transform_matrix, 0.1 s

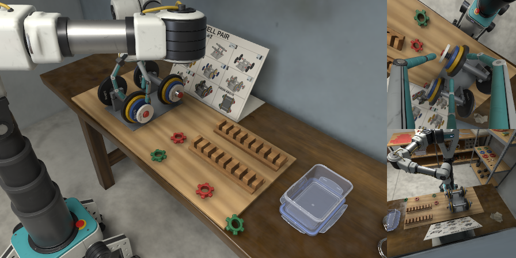R 428 -101 166, 0 0 -100, 0 100 0, 89, tips 0 -52 199, 43 25 200, -43 25 200. Base. Camera -70 -881 797, 53 53 -66, 71 -71 0
matrix: -1.000 -0.002 0.002 0.428 -0.002 1.000 -0.003 -0.101 -0.002 -0.003 -1.000 0.166; gripper: 0.089; thumb: 0.000 -0.052 0.199; index: 0.043 0.025 0.200; middle: -0.043 0.025 0.200
base: 0.000 0.000 0.000

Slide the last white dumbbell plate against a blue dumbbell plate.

matrix: -1.000 -0.002 0.002 0.427 -0.002 1.000 -0.003 -0.090 -0.002 -0.003 -1.000 0.154; gripper: 0.097; thumb: 0.000 -0.056 0.200; index: 0.047 0.028 0.200; middle: -0.048 0.028 0.200
